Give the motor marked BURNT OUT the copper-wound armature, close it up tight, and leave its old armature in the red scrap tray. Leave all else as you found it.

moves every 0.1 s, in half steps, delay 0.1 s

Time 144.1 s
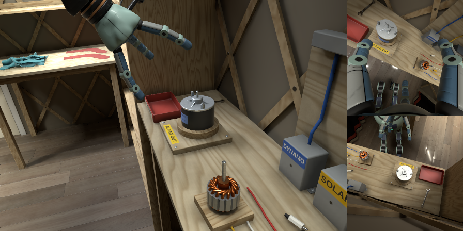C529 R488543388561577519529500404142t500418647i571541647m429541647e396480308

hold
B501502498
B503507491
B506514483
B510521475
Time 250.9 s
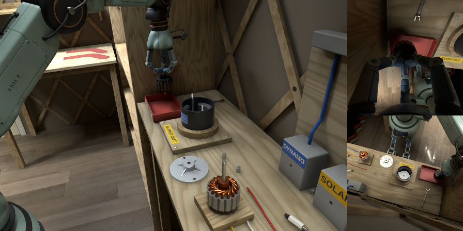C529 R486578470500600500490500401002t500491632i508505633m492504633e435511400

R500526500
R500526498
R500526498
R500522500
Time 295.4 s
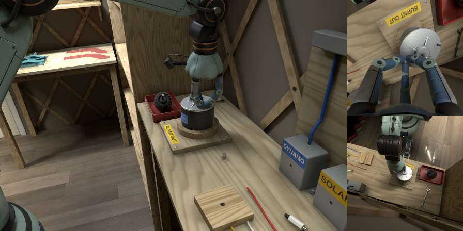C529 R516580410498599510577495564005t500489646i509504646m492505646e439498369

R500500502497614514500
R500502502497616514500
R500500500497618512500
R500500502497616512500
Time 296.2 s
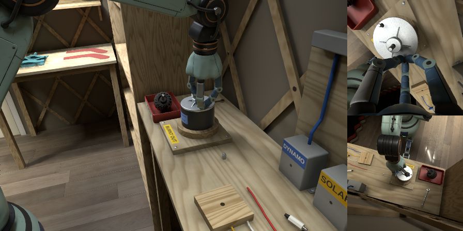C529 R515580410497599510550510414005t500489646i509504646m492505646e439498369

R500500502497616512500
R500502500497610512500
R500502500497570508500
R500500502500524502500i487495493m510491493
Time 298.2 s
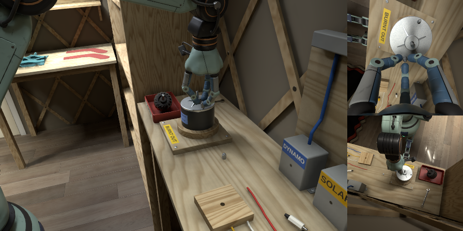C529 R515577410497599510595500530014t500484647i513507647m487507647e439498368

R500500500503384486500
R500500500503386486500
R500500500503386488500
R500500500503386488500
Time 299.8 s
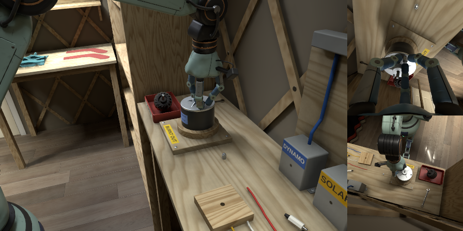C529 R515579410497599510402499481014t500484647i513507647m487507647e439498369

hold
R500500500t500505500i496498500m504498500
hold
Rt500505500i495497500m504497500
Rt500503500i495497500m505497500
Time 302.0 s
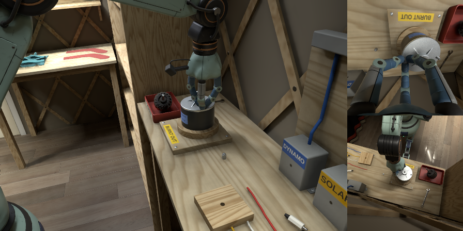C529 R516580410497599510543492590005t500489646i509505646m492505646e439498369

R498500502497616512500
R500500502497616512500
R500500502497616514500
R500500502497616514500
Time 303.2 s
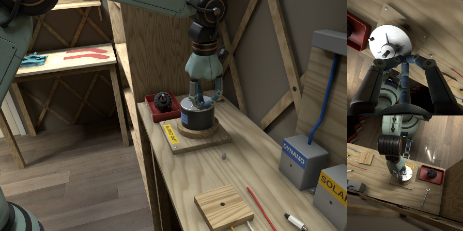C529 R515580410497599510507510401005t500489646i509505646m492505646e439498369

R500500502498566506500m511492493
R500500502500524502500
R500500502500504500500
hold
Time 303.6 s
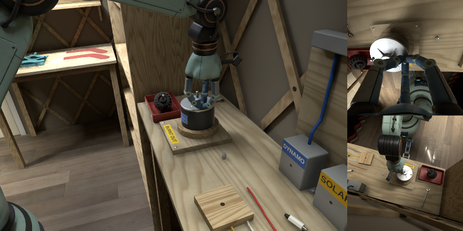C529 R515580410497599510467509406005t500489646i509505646m491505646e439498369

hold
R500494500t500508496i490494494m508494495
R500490500500492500500t500503499i496498499m503498499
R500486502502452494500t500499500i501501500m499501500
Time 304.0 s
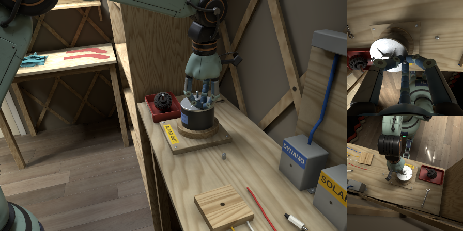C529 R515580410497599510467508406005t500489646i510505646m491505646e439498369

R500484500505408490500t500497500i503501500m498501500
R500490500503388488500t500496500i502501499m498501499
R500500500503386488500t500497500
R500502500503386488500t500498500i501501500m498501500
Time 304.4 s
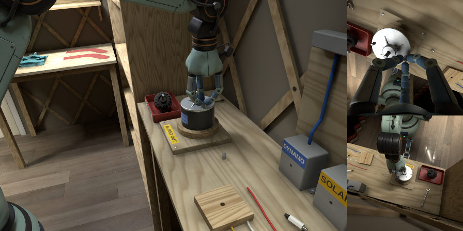C529 R515577410497599510534510406011t500486646i512507646m489506646e439498369

R500500500505384488500i501501500
R500500500505384488500
R500500500503386486500m499501500
R500500500503382486500
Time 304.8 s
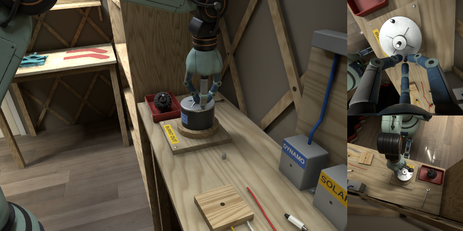C529 R515577410497599510594506465014t500485646i513508646m488507646e439498368

R500500500503382488500
R500500500503384488500
R500500500505384488500
R500500500505384488500
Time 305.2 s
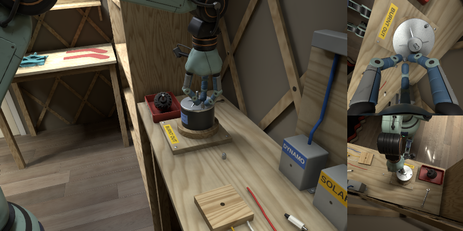C529 R515577410497599510587498549014t500485646i513508646m487508646e439498368

R500500500503384486500
R500500500503384486500
R500500500503384486500
R500500500503384488500
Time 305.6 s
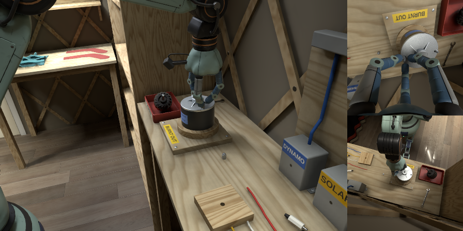C529 R515577410497599510518491598014t500485646i513508646m487508646e439498368

R500500500503384488500
R500500500503384488500
R500500500503384486500
R500500500505382486500
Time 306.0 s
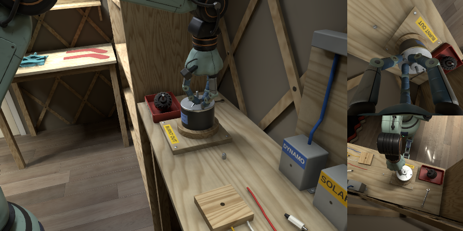C529 R515577410497599510436491577014t500485646i513508646m487508646e439498369

R500500500505384488500
R500506500503386488500
R500510500503394488500
R500512500503432492500
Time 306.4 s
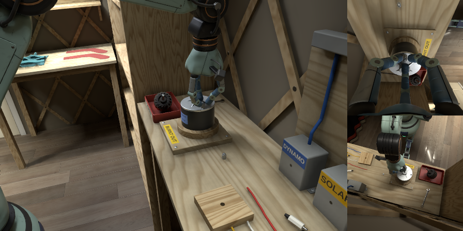C529 R515578410497599510400497501014t500485646i513508646m487508646e439498369

R500510500
R500506500500496498500
hold
hold
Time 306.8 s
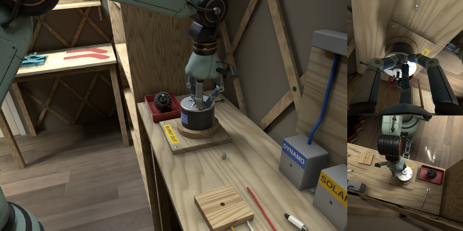C529 R515580410497599510402499481014t500485646i513508646m487508646e439498369

Rt500505500i496498500m503498500
R500498500
Rt500505500i496498500
Rt500499500i500499500m503498501
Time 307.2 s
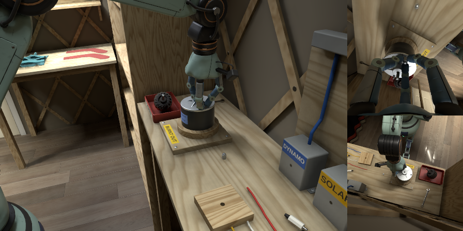C529 R515580410498599510402500481009t500488647i511507647m489507646e439498369

Rt500499500m503498501
R500500500500508502500i500500499m504497500
R500500500498548506500t500504499i496498498m503498498
R500502498497592510500t500508497i491495496m507496495
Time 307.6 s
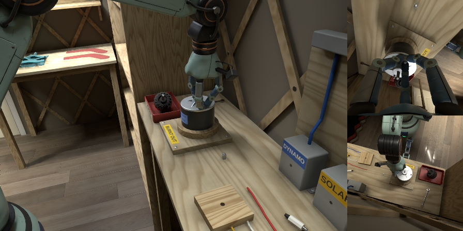C529 R515580410497599510400498496008t500488647i511506647m491506648e439498369

R500502498497612512500t500511495i487493493m511493492
R500500500497614514500t500511494i486492492m513492491
R500500500497616514500
R500500500497618514500
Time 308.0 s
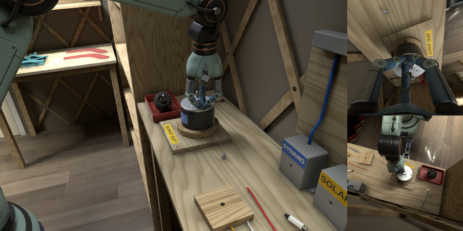C529 R515580410497599510431491572005t500490646i509505646m492505646e439498369

R498500500495616512500
R498500500495616514500
R500500500497614514500
R500500500497616512500
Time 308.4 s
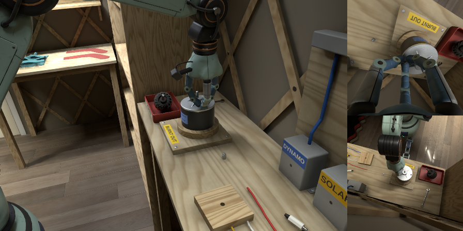C529 R516580410497599510512491599005t500490646i509505646m492505646e439498369

R498500500497616512500
R498500500497618514500
R500500502497616514500i486493492m512492493
R500500502497616514500
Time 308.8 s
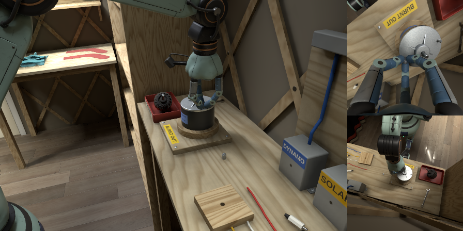C529 R516580410497599510584497554005t500489646i509505646m492505646e439498369

R498500502497614512500
R500500500497616512500
R500500500497616514500
R500500502497614514500
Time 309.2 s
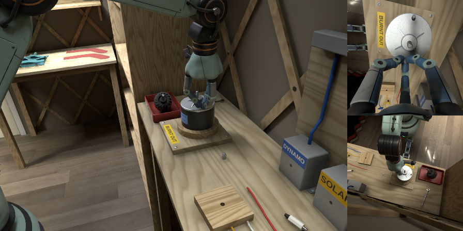C529 R515580410497599510598504482005t500489646i509506646m491505646e439498369

R500500502497614512500
R500500502497614512500
R500500502497616512500
R500500500497614512500
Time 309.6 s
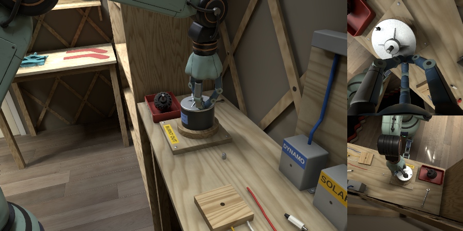C529 R515580410497599510540510409005t500489646i509506646m491505646e439498369

R500500500497616514500
R500500502497608512500
R500500502497568508500
hold
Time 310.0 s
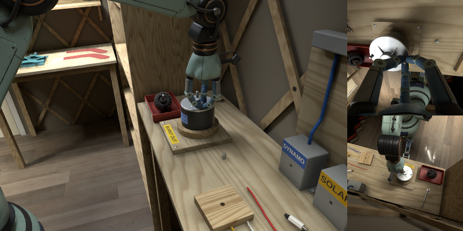C529 R515580410497599510469509405005t500489646i509506646m491505646e439498369

R500500500500504500500t499510495i487491492m513493493
hold
Rt499509496i489493493m511495494
Rt499506497i493496496m506497496
R500496502t500502499i498499499m502499499
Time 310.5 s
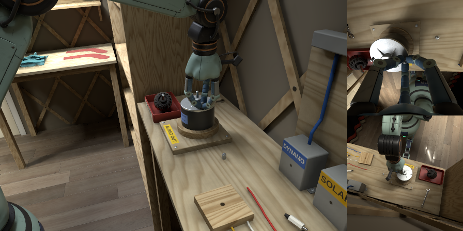C529 R515580410497599510467509406005t500489647i509506646m491505646e439498369

R500490502500492500500t500499500i501500500m499500500
R500486500502452496500t500497500i502501500m498501500
R500488500503408490500t500496500i502501500m497501500
R500494500503388488500t500497500
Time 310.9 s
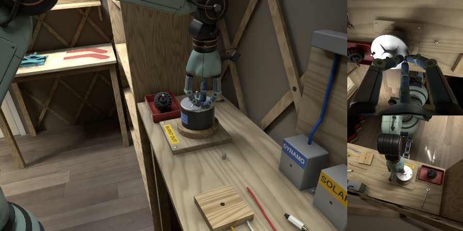C529 R515578410497599510502510401010t500486647i511507646m489506647e439498369

R500498500503386488500i502501500m498501500
R500500500505386488500m499501500
R500500500505384486500m499501500
R500500500505384486500i501500500
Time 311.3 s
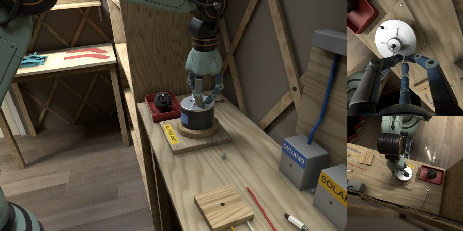C529 R515577410497599510577509437014t500485647i513508647m487507647e439498368

R500500500503384488500
R500500500503384488500
R500500500503384488500
R500500500503384486500
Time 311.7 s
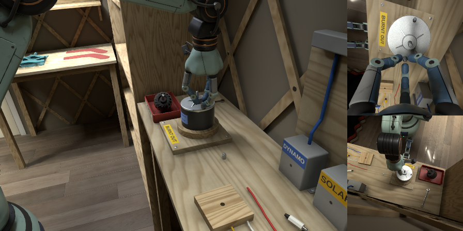C529 R515577410497599510598501518015t500485647i513508647m487508647e439498368

R500500500505382486500
R500500500503386488500
R500500500503384488500
R500500500503384488500
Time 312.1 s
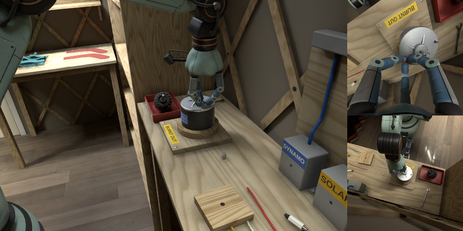C529 R515577410497599510548493587015t500485647i513508647m487508647e439498368

R500500500503386488500
R500500500503386486500
R500500500505384486500
R500500500505384488500
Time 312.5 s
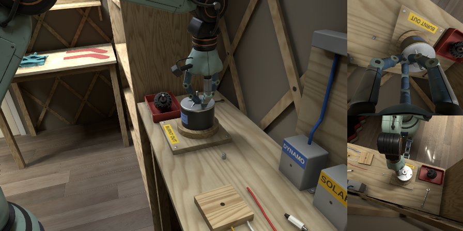C529 R515577410497599510465490593015t500485647i513508647m487508647e439498368

R500502500503384488500
R500500500503384486500
R500500500503384486500
R500504500503384486500
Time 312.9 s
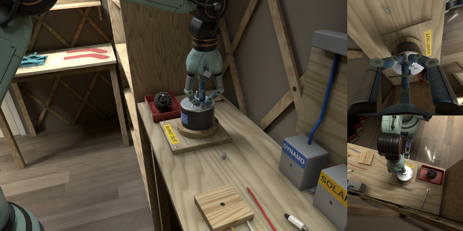C529 R515577410497599510410493542015t500485647i513508647m487508647e439498368

R500510500503392488500
R500512500502432494500
R500512500
hold
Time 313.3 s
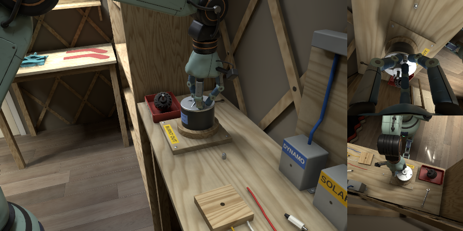C529 R515580410497599510402499481015t500485647i513508647m487508647e440498369

hold
hold
Rt500505500i496497500m505497500
hold
R500498500t500505500i496497500m505497500
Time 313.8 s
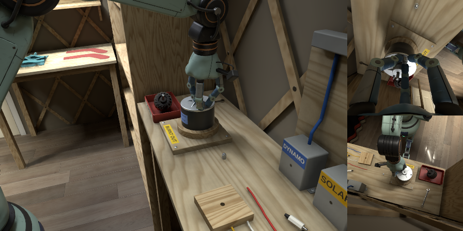C529 R515580410497599510402499481011t500487647i512507647m488507647e440498369

Rt500501500i499500500m505497500
Rt500503498i496498497m504498497
Rt500508496i490495494m509495494
Rt500509495i489494494m510494493
Ri490494495
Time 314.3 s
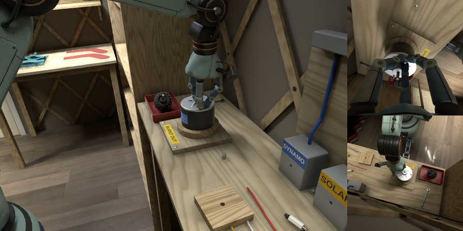C529 R515580410497599510402499481005t500489646i510506646m491505647e439498369

hold
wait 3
R500500500500526502500
R500500500498572506500t500508496i490493494m511494494
R500500500497604510500m511494493
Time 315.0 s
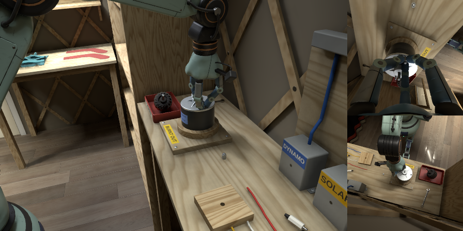C529 R515580410498599510400497506005t500490646i510506646m491505647e439498369

R500500500497614514500t500509496i489493493m512493493
R498500500497616514500t500510495i487493492m512492492
R498500500497614514500t500511495i486493492m513492492
R498500500497614514500
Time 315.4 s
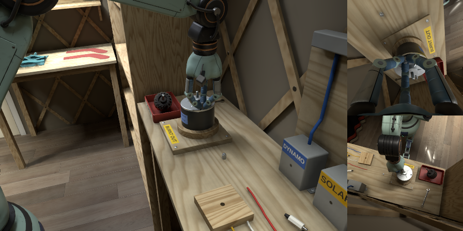C529 R515580410497599510440490580005t500489646i510505646m491505646e439498368

R498500500495614514500
R498500500495616514500
R498500500497618512500
R498500500497616512500
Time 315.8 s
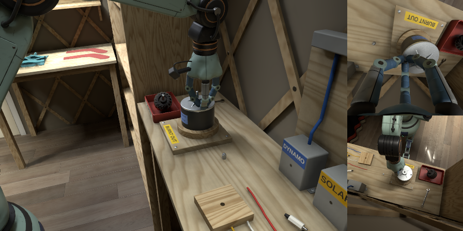C529 R516580410498599510523491597005t500490647i510506646m492505646e439498369

R498500502497616514500
R500500502497614514500
R500500502497616514500
R498500502497616512500
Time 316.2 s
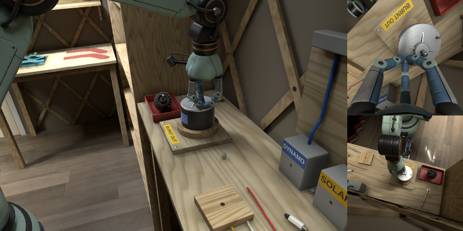C529 R515580409497599510589498545005t500490647i510506647m492505646e439498369

R500500502497614512500
R500500502497616512500
R500500502497616512500
R500500502497616512500
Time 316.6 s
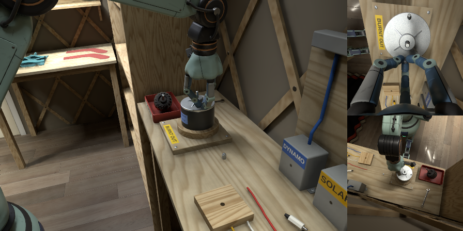C529 R515580409498600510592506461005t500490647i510505646m492505646e439498369

R500500502497616514500
R500500502497616512500
R500500502497616512500t500511494i487492492m512491492
R500500500497616512500
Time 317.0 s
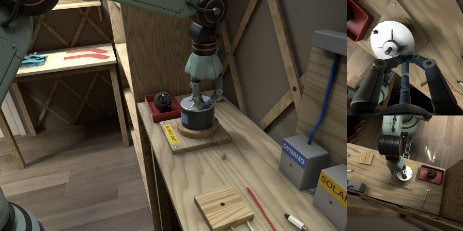C529 R515580410497600510530510405005t500490647i510506647m492505646e439498369

R502500500497616512500
R500500500497590510500
R500500500500544504500
hold
